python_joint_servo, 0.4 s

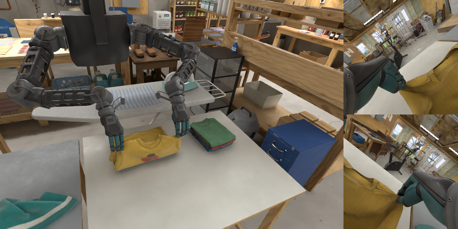R joints 56 28 -67 96 16 -71 63, 643 -69 166, 25 0 -97, 97 3 25, 0, tips 15 41 125, 22 51 126, 5 47 126, -12 47 122. L joints 70 48 -83 96 36 -45 55, 669 189 170, 25 -6 -97, -95 19 -26, 0, tips 15 -40 125, 22 -50 126, 3 -47 126, -13 -47 122. Torso joints 381. Base. Camera 1238 -170 740, -72 40 -57, 45 89 5
right.servo_j([0.973, 0.493, -1.167, 1.681, 0.274, -1.240, 1.100])
right.gripper.move(0.000)
right.move_thumb(0.015, 0.041, 0.125)
right.move_index(0.022, 0.051, 0.126)
right.move_middle(0.005, 0.047, 0.126)
right.move_ring(-0.012, 0.047, 0.122)
left.servo_j([1.226, 0.844, -1.446, 1.671, 0.624, -0.791, 0.967])
left.gripper.move(0.000)
left.move_thumb(0.015, -0.040, 0.125)
left.move_index(0.022, -0.050, 0.126)
left.move_middle(0.003, -0.047, 0.126)
left.move_ring(-0.013, -0.047, 0.122)
torso.move(0.381)
base.move(0.000, 0.000, 0.000)

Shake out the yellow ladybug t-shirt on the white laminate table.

right.servo_j([0.966, 0.423, -1.178, 1.457, 0.268, -1.068, 1.044])
right.move_thumb(0.021, 0.081, 0.101)
right.move_index(0.018, 0.024, 0.111)
right.move_middle(0.005, 0.034, 0.118)
left.servo_j([1.199, 0.713, -1.465, 1.420, 0.666, -0.661, 0.866])
left.move_thumb(0.021, -0.080, 0.101)
left.move_index(0.018, -0.025, 0.112)
left.move_middle(0.005, -0.034, 0.118)
left.move_ring(-0.013, -0.048, 0.122)
